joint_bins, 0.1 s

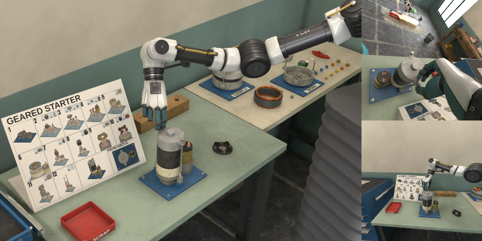R joints 50 30 51 57 -98 -79, 553 -402 206, 0 0 -100, 39 92 1, 15, tips 15 32 124, 24 62 125, 7 62 125, -10 40 66, -22 39 60. Torso joints 449. Base. Camera 1197 760 1107, -44 -71 -56, -86 50 5

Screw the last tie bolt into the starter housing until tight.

127 128 129 128 128 128 37 128 130 128 128 126 128 128 126 128 128 128 128 128 128 128 128 128 128 128
